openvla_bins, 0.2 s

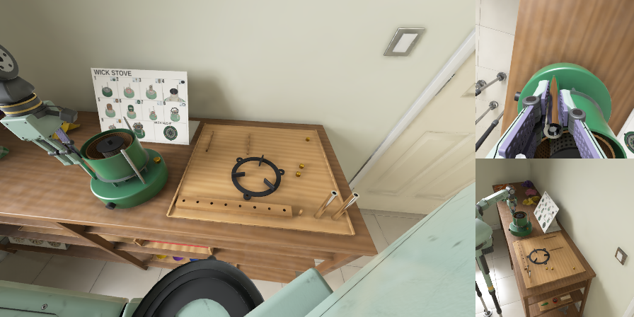R -470 -6 476, 0 70 72, -16 -71 69, 14. Base. Head -28 46. Camera 507, 0 -69 -72

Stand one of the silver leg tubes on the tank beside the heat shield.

128 134 135 128 128 128 17 128 128 128 128 128
